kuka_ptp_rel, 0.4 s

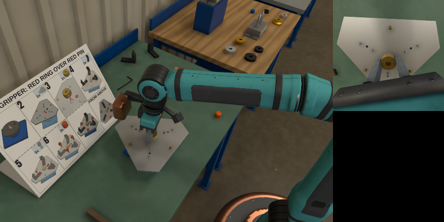R joints -39 -3 105 0 77 1, 497 357 88, 0 0 -100, -62 79 0, 36. Base. Camera 4 715 832, 54 -45 -72, -57 -82 8

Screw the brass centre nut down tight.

PTP_REL {A1 -0.07, A2 0.10, A3 -0.08, A4 -0.10, A5 0.04, A6 47.54}
GRIP(0.0)
